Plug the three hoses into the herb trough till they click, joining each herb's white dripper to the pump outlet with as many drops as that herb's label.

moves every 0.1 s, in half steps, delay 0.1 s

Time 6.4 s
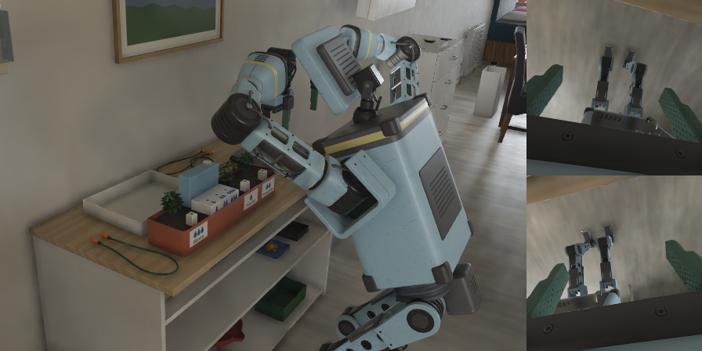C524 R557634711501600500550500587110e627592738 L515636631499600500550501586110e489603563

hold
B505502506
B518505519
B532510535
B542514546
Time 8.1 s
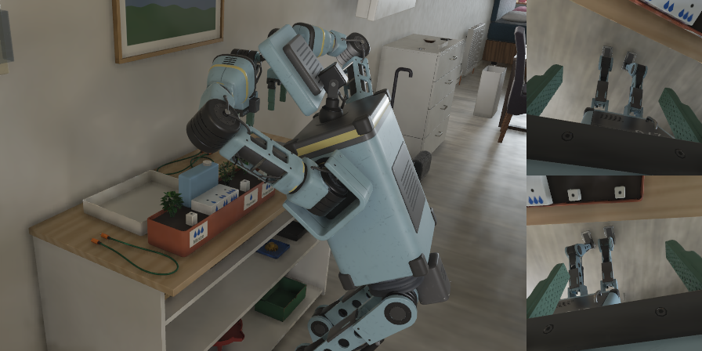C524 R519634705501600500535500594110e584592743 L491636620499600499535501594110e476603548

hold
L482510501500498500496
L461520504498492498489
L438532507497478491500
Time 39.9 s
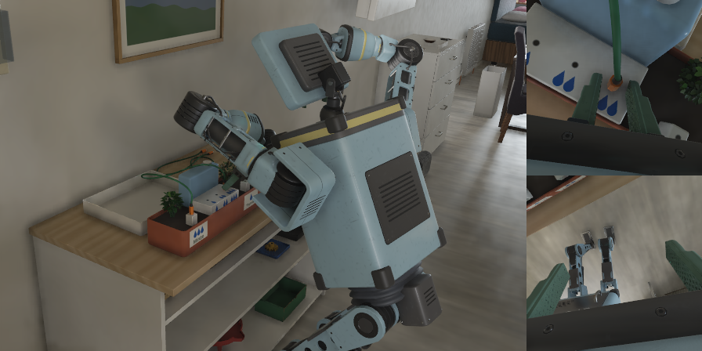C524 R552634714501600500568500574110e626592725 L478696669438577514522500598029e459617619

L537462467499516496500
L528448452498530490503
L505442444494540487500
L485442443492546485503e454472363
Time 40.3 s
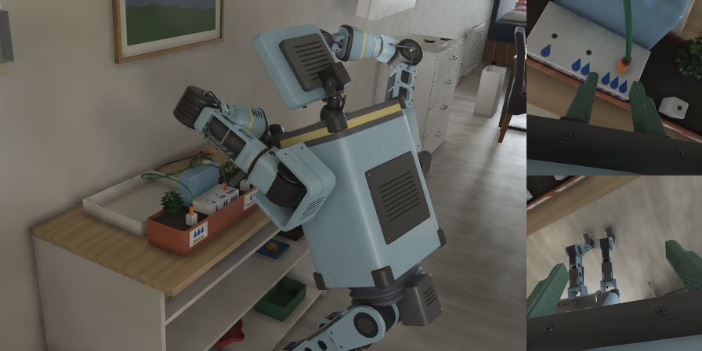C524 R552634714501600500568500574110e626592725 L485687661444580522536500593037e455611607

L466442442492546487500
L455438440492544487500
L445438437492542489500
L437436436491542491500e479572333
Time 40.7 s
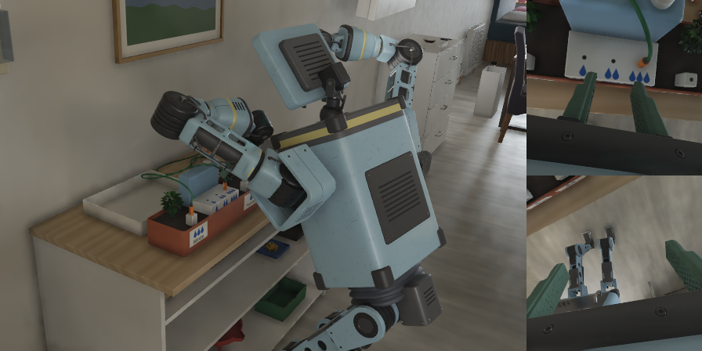C524 R552634714501600500568500574110e626592725 L477674648462587533565500576040e447612569

L429436434491538493500e492584357
L421438435491536495503
L419438437491534495500
L418438439490530496500e517540432
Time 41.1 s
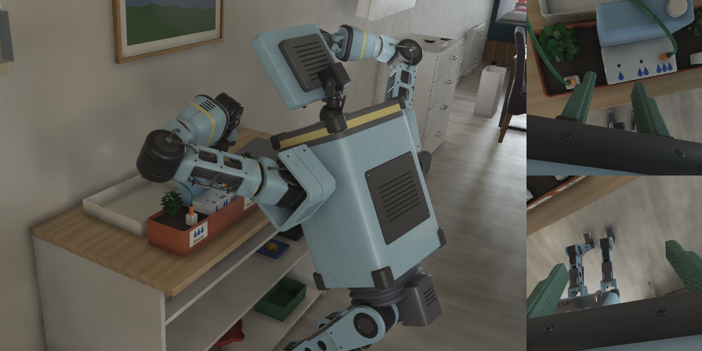C524 R552634714501600500568500574110e626592725 L462660633478591536584499554043e448627542

L422444441492522499500
L427452448494514499500
L447464463
L467478479498502502500
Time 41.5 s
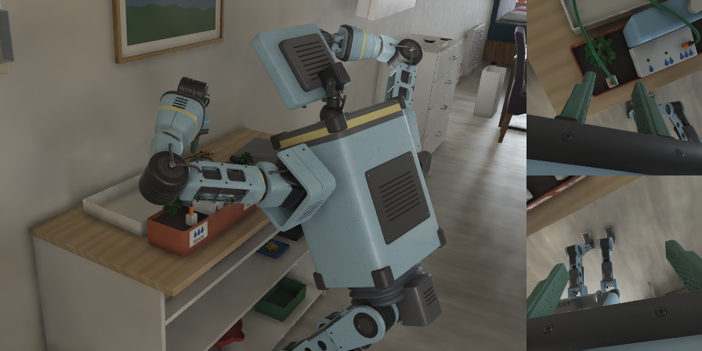C524 R552634714501600500568500574110e626592725 L446648621485593534591499542043e451632534

L483490489
hold
L500500500500500500500
hold
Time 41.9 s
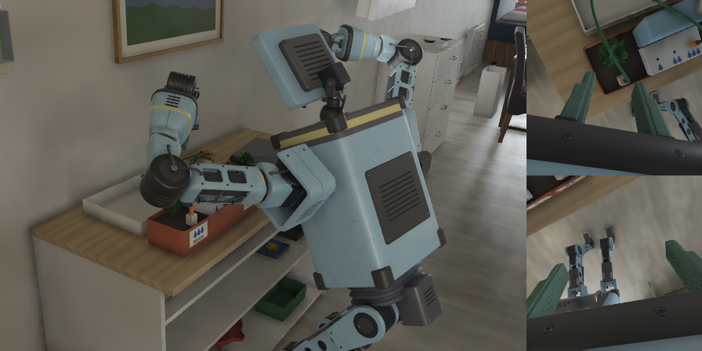C524 R552634714501600500568500574110e626592725 L443646619485593534591500541043e451632533

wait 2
R500502498498502500500
R500502498498506500500
R500504498496510499500
R503504496496512499500
R503506494494516499500
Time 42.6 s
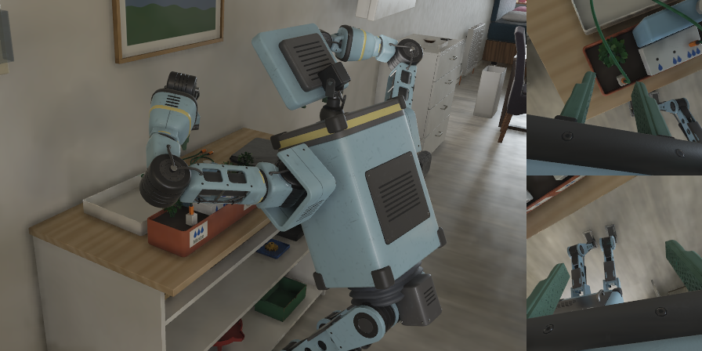C524 R552635714501600498572501570110e627592725 L443646619485593534591500541043e451632533

R503508492492518497500
R503508492492520497500
R502508490490524496500
R504510490490528496500
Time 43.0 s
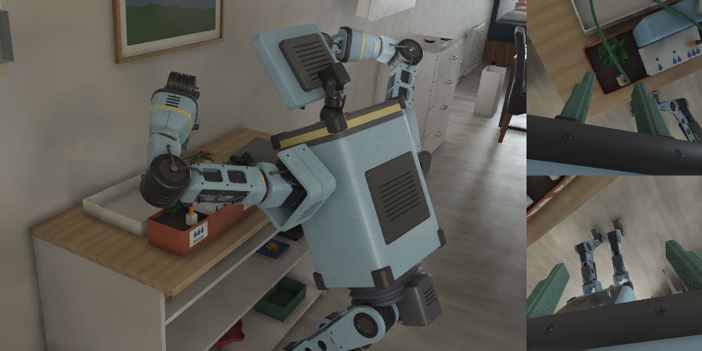C524 R553636712502600492581503559110e627592725 L443646619485593534591500541043e451632533

R504510490489532494500
R504510488489534494500
R504510486487536492500
R504512484485540492500
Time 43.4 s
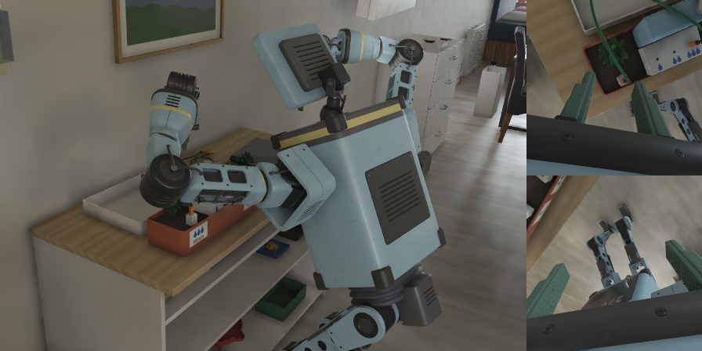C524 R553639710504599483593503537110e628592725 L443646619485593534591500541043e451632533

R502512484485542490500e503506505
R502510484486544488500e503506507
R504510484484548485500
R504510484482550483500
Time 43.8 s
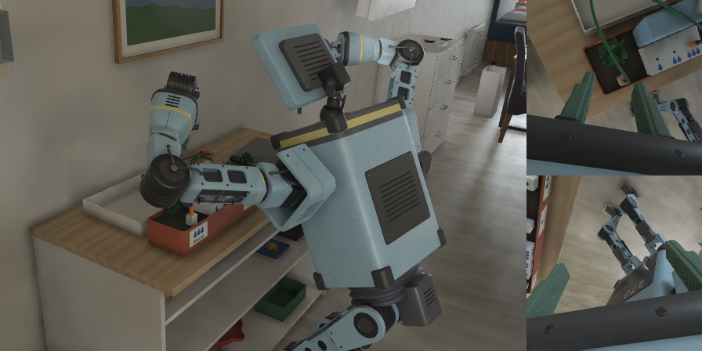C524 R554641706505596471600497505110e628592725 L443646619485593534591500541043e451632533

R503510482482552483500
R501508482481552481500e504506503
R501506482479554477500e503508505
R500506484480558475500e504506503
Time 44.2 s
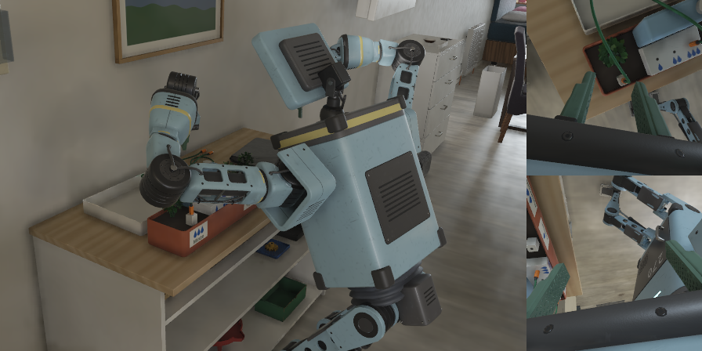C524 R555643702504590457593481468110e629593725 L443647619485593534591500541043e451632533

R499506482480560471500e506502501
R499504482479560468500e506502501
R497502483477560466500e506504501
R496502485475560464500e506504501
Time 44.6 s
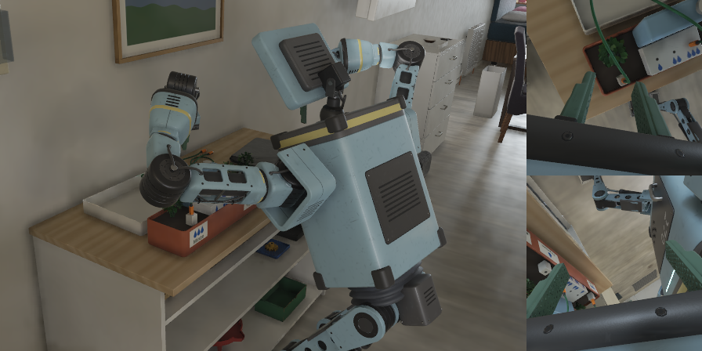C524 R554644699501582442564455437110e631594726 L443646619485593534591500541043e451632533

R496502487474560462500e506504501
R494500489474562460500e508504501
R492498489472560455500e506504501
R489496490471560453500e506504501
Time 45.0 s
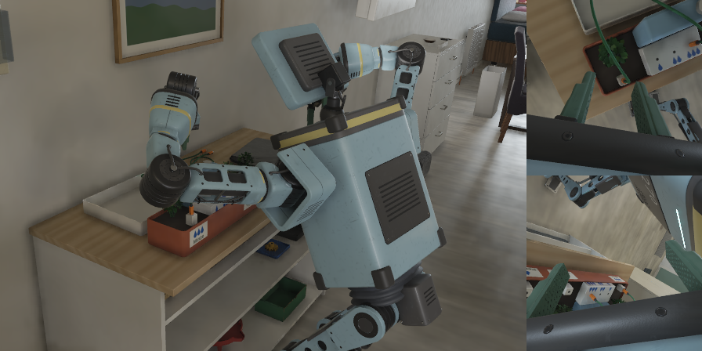C524 R553644696493570429515430430110e632595726 L443646619485593534591500541043e451632533

R489496494469560451500e508506501
R488494496467560448500e508506501
R488496498466558446500e506504501
R486496500464554446500e506504501
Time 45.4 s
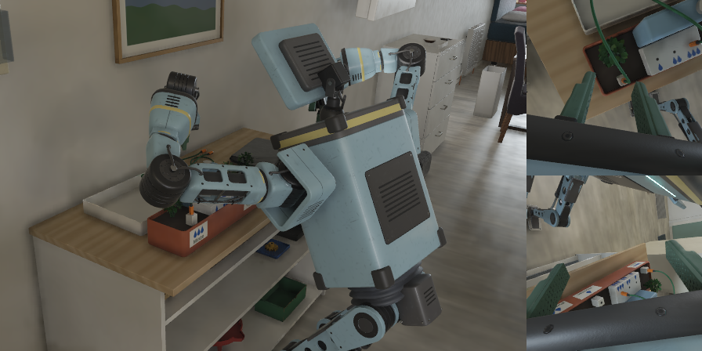C524 R550643694483556419459421455110e634596726 L443646619485593534591500541043e451632533

R485496504462552446500e506504501
R483494507460552443500e508506501
R484494510459552441500e508504499
R484496512458548443500e508504499
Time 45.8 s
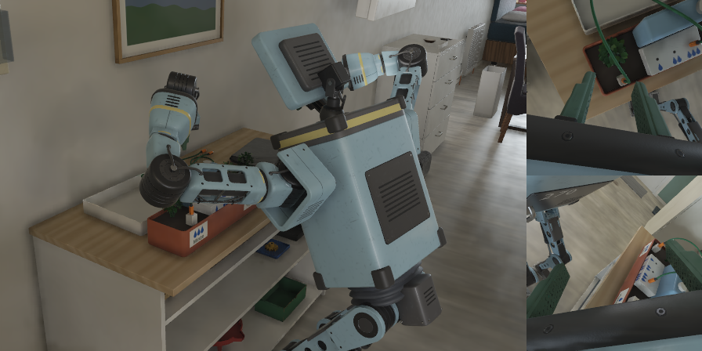C524 R547642695470541414419442500110e635597726 L443646619485593534591500541043e451632533

R484496514456546443500e508504499
R485498518454544444500e508506501
R485500520452542444500e508506501
R484500522450540446500e506506501
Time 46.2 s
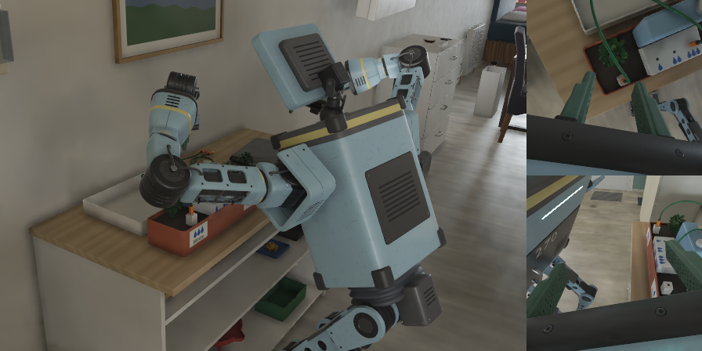C524 R544641699456527415410487543110e637598726 L443646619485593534591500541043e451632533

R484500524448538445500e506504501
R488500526447536447500e508504499
R488504528447534449500e508504499
R489506529447532451500e508506501
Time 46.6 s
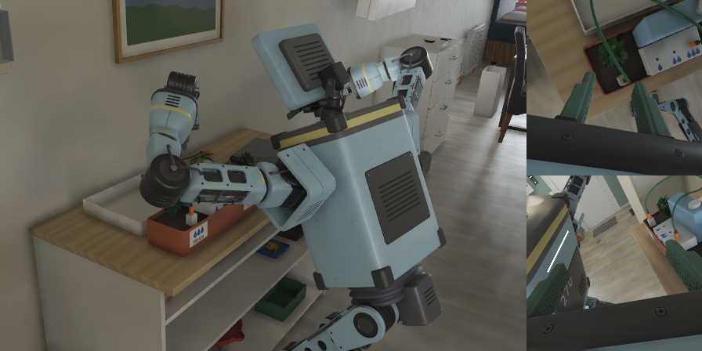C524 R540641704441516421431541559110e638598726 L443646619485593534591500541043e451632533

R489506531446530453500e508504501
R491508531448528456500e506504499
R491510531446528457500e506504499
R493508529447526462500e506504499
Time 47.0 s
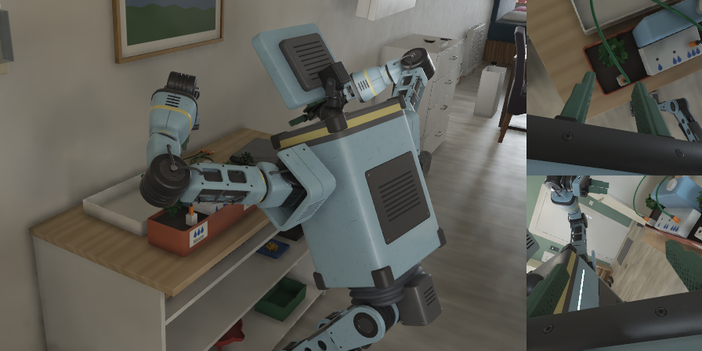C524 R538643711429509430465582545110e640599726 L443647619485593534591500541043e451632533

R495510530449524464500e506504499
R497512530451522466500e506504499
R497512530450522468500e506504501
R497512530452520472500e506504501
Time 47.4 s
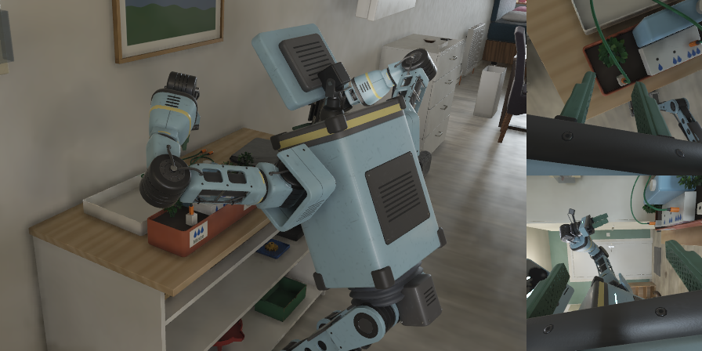C524 R537645717420504441496599513110e641600726 L443646619485593534591500541043e451632533

R500514528453520475500e506504501
R500514526457518475500e506504499
R502512525459516477500e506502499
R503512523461514480500e504502499
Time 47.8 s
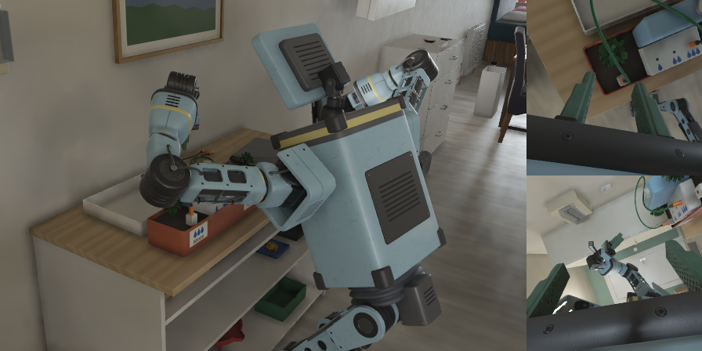C524 R537648723413502451515597478110e642601726 L443646619485593534591500541043e451632533

R503510521464514482500e504502499
R501512520468514485500e504502499
R501510518470512487500e502502500
R504510515474510488500e502502500
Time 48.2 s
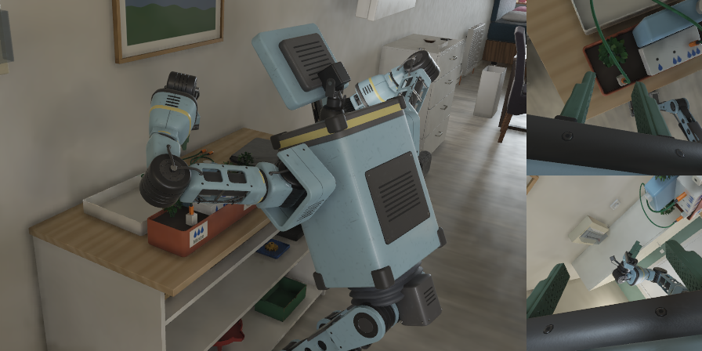C524 R538651728408502460523585452110e643601726 L443647619485593534591500541043e451632533

R504510513477508490500
R502508512479508493500
R502506510483508493500
R501506506487506494500
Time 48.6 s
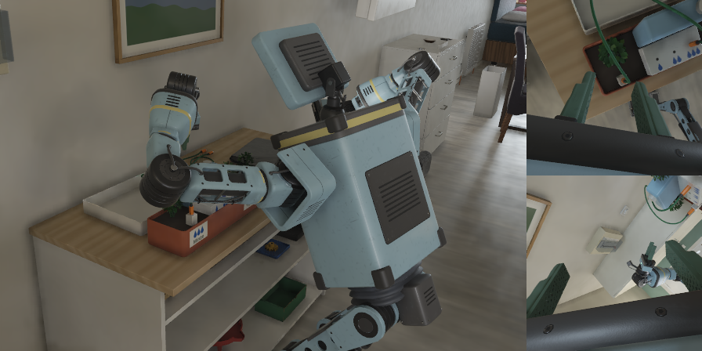C524 R538652731406501465525573436110e643601726 L443646619485593534591500541043e451632533

R501504506490504496500 L500500500
R501502504494502497500e502506500
hold
R500500500
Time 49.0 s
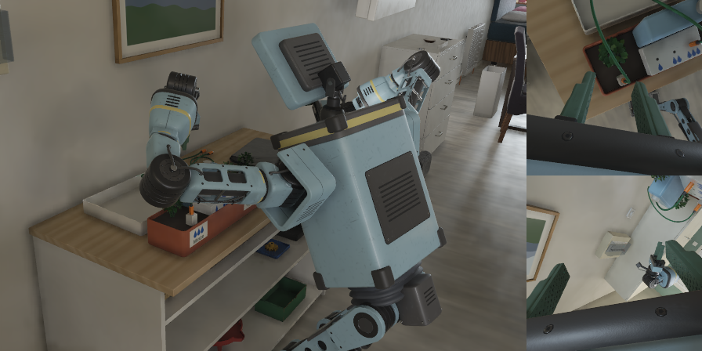C524 R538653732406502467525568431110e644602726 L443647619485593534591500541043e451632533

hold
hold
B500499501
B499498503
B499495507
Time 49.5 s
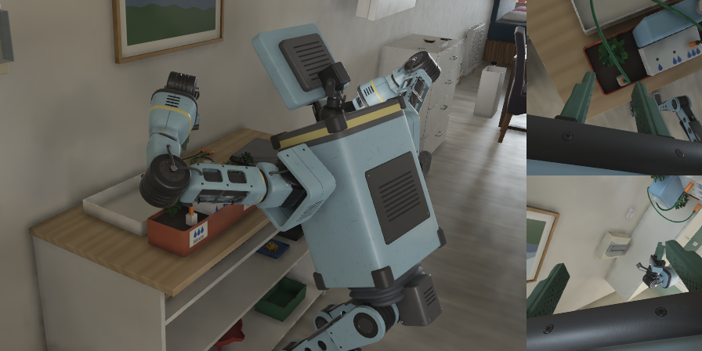C524 R538653732406502467525568431110e643602726 L443646619485593534591500541043e451632533

B498492511
B498489514
B497487517
B496484521
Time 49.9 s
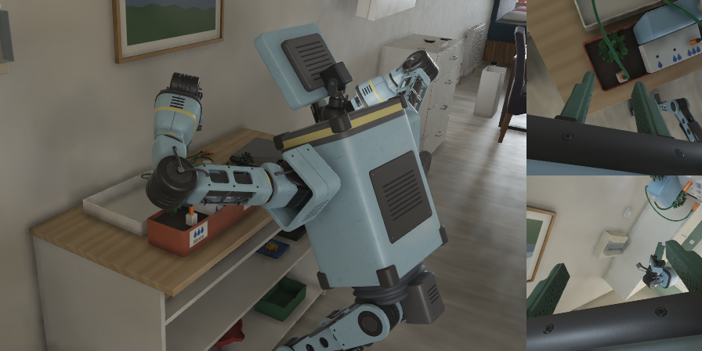C524 R537653733407502464528568432110e642602731 L446646617484593533590500544043e458632531

B496482525
B495480528
B495477530
B494475534
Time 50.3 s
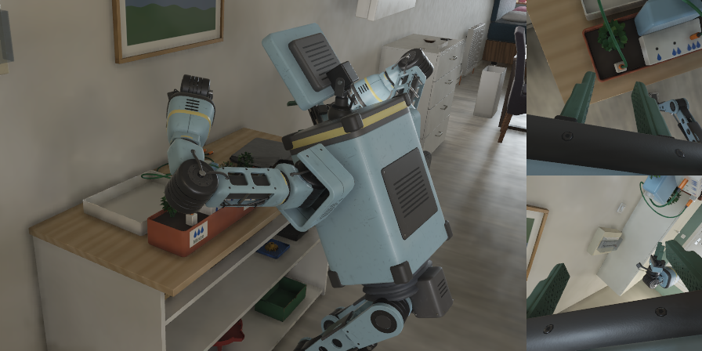C524 R535653734410502457533568435110e639602741 L453647611481593532586500551043e472632526

B494473537
B494471539
B494469541
B493467543
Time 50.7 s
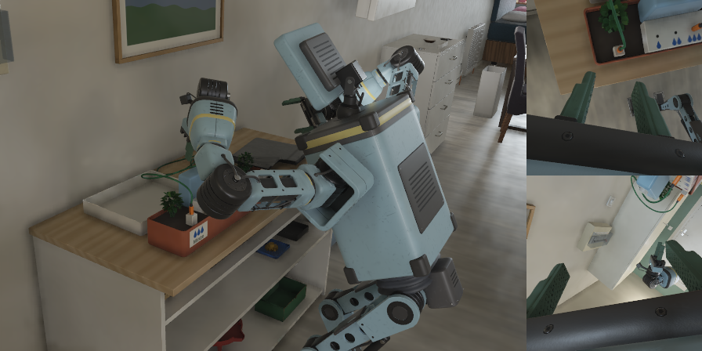C524 R531653736415502447540568439110e634602755 L463646604478593530580500561043e493632522

B493466546
B493465548
B493463550
B492462550
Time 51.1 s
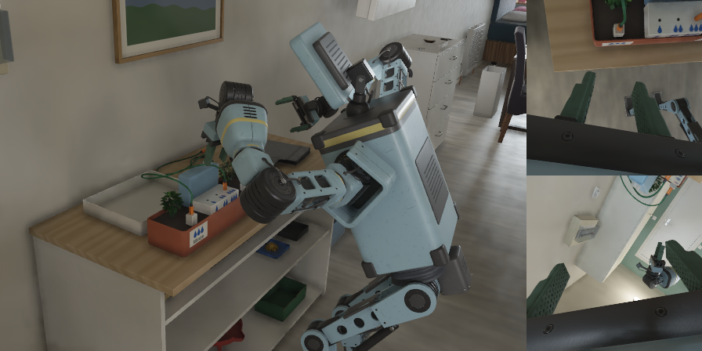C524 R525653737424502435548568445110e624602771 L477646597474593526570500571043e519632520

B492461552
B492461553
B492460554
B492459554
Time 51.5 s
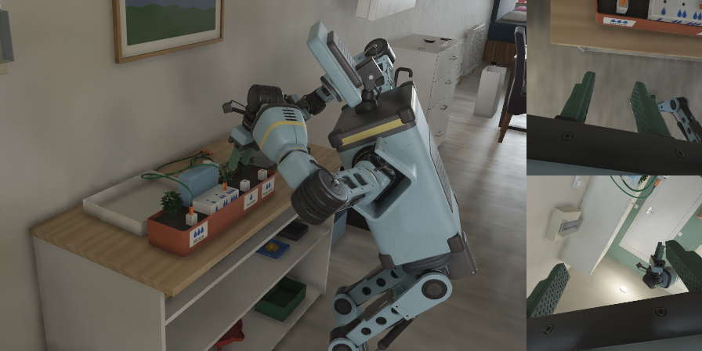C524 R520653738435502424556568454110e612602787 L494646592470593522558500581043e548632523

B492460554
B492460554
B492460554
B492460553
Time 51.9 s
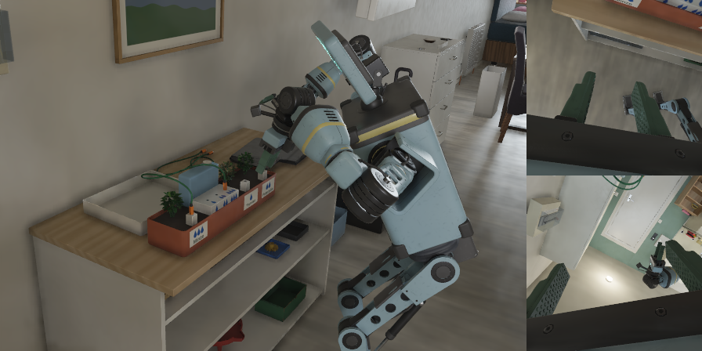C524 R513653738448502414563568464110e596602802 L512646590467593516544500590043e576632530

B492461553
B492461552
B492462551
B493463549
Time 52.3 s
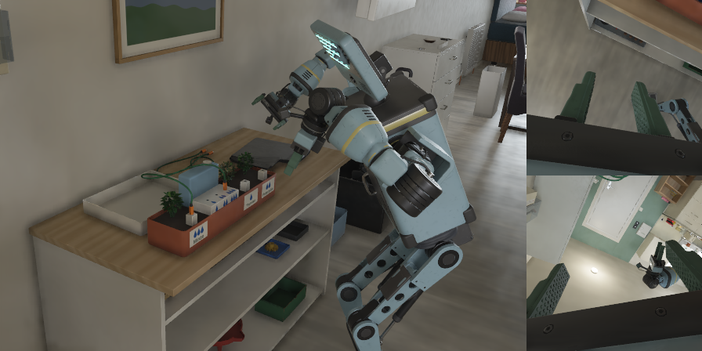C524 R507653737463502407568568474110e579602813 L530646591465593511529500596043e602632542

B493465547
B493466545
B493468543
B493469542
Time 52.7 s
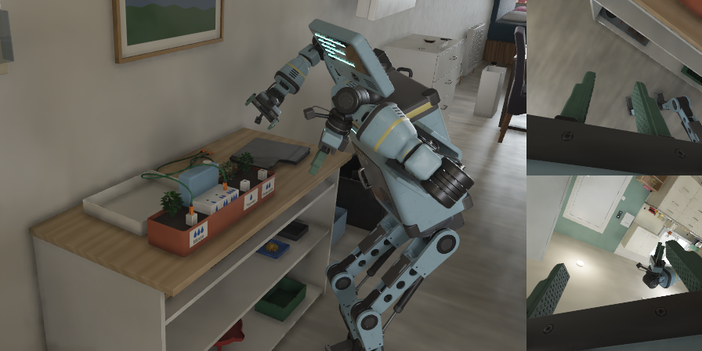C524 R502653735476502403571568484110e563602820 L545646594464593506515500599043e623632555

B494471539
B494474536
B495476533
B495478530
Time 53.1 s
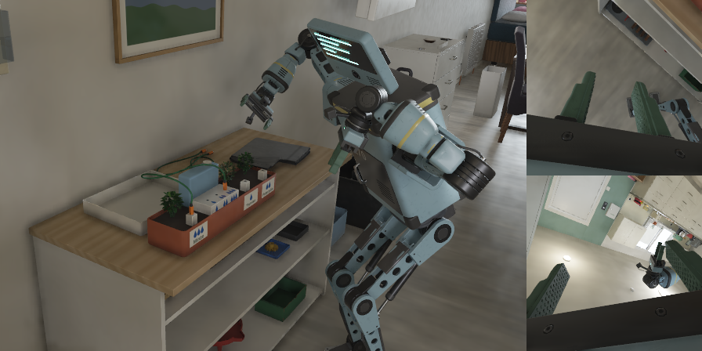C524 R498653733487502401573568492110e549602824 L557646597463593502504500600043e639632567

B495480527
B496482524
B497484521
B497487517
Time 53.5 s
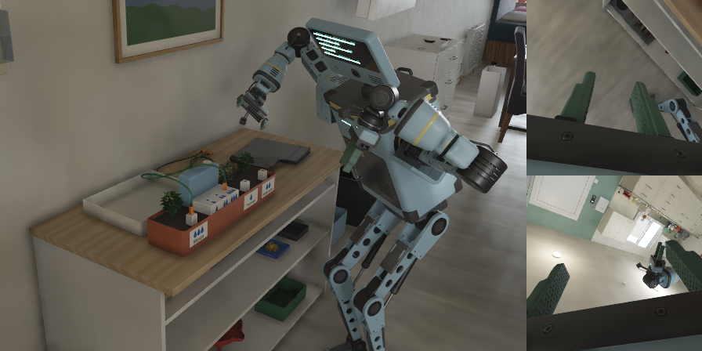C524 R496653731495502400573568498110e540602826 L565646601463593499496500600043e649632577

B497490513
B498493510
B499495507
hold
